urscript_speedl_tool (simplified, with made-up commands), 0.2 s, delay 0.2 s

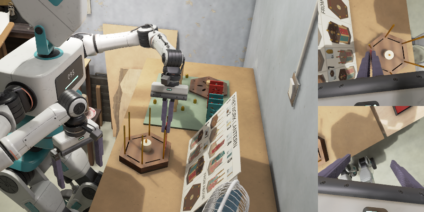R -211 800 795, 0 100 0, -71 0 -70, 128. L 57 800 1028, -5 94 -34, -99 -1 13, 7. Base. Camera 948, 2 56 83, 100 -4 0

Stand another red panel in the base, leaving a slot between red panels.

right: speedl(in_tool([0.000, 0.000, 0.000, 0.00, 0.00, 0.00]), a=5)
right: rq_move(0)
left: speedl(in_tool([0.013, -0.003, -0.024, 0.00, 0.00, 0.00]), a=5)
left: rq_move(238)
set_base([0.000, 0.000, 0.00])
